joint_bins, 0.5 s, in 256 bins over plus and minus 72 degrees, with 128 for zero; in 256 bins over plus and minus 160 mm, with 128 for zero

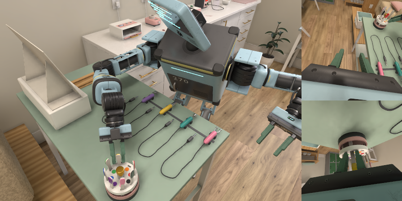R joints 121 21 -78 75 -106 59 -165, 714 -31 80, 52 44 -74, -65 76 -1, 22. L joints 122 97 -66 124 -80 59 4, 475 401 172, 69 -32 -65, -43 -90 0, 47. Torso joints 307. Base. Camera 1007 271 685, -67 -39 -63, -50 86 0

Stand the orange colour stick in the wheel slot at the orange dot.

130 153 134 161 137 136 132 56 128 128 128 128 128 128 128 110 128 128 128 128
